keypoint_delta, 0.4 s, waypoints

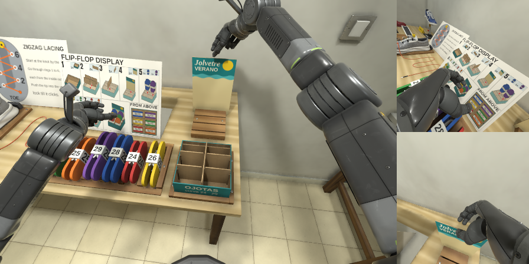R 62 310 669, -50 86 6, 12 0 99, 16, tips 15 31 124, 24 63 126, 7 63 125, -10 41 66, -21 39 59. L -291 400 443, 43 57 69, 85 0 -53, 47, tips 15 -16 124, 24 -78 125, 6 -77 125, -10 -40 66, -21 -39 59. Base. Head 0 48. Camera 1463, 0 75 67, 100 0 0

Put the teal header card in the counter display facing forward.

R498516500500501497501501506t500500500m500500500r500500500l500500500 L499500500505501499497501503t500500500i500501500m500500500r500500500l500500500
